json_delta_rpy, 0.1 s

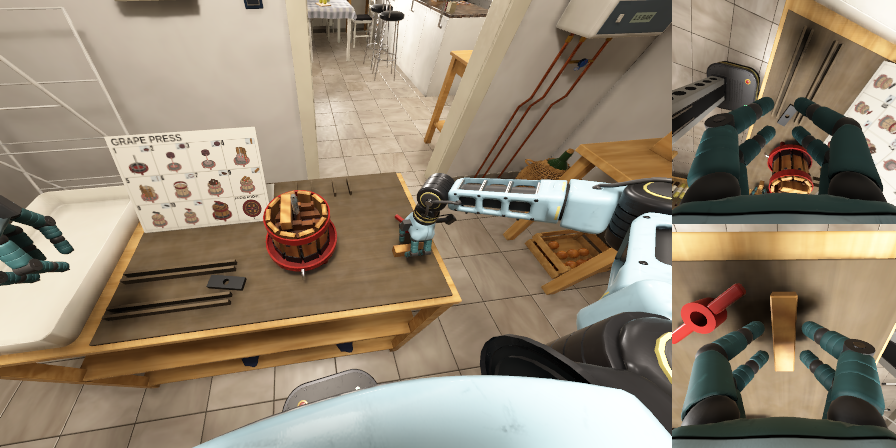R 427 -329 889, 0 0 -100, -99 11 0, 38, tips 19 -28 131, 19 26 130, -19 26 131, -19 -26 130. L 403 378 1152, 0 0 -100, 97 24 0, 20, tips 19 18 131, 19 -18 131, -19 -18 131, -19 17 131. Base. Camera 126 -18 1463, 60 -15 -79, -25 -97 0

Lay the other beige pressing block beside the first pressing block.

{"right": {"position": {"x": -0.3, "y": 0.4, "z": -0.4}, "grip": 0.27}}
